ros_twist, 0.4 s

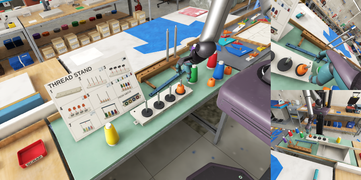R 467 7 125, 0 -5 -100, 100 -4 1, 52, tips 15 13 124, 24 80 125, 7 81 126, -10 40 62, -21 39 57. Base. Camera -110 528 690, 71 -29 -64, -46 -88 -11

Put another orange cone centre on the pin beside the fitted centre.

twist: {linear: {x: -0.001, y: -0.221, z: 0.067}, angular: {x: 0.03, y: -0.01, z: -0.14}}
gripper: {position: 0.052}
thumb: {thumb_x: 0.000, thumb_y: 0.000, thumb_z: 0.000}
index: {index_x: 0.000, index_y: 0.000, index_z: 0.000}
middle: {middle_x: 0.000, middle_y: 0.000, middle_z: 0.000}
ring: {ring_x: 0.000, ring_y: 0.001, ring_z: 0.004}
little: {little_x: -0.001, little_y: -0.001, little_z: 0.005}
cmd_vel: {linear: {x: 0.000, y: 0.000}, angular: {z: 0.000}}
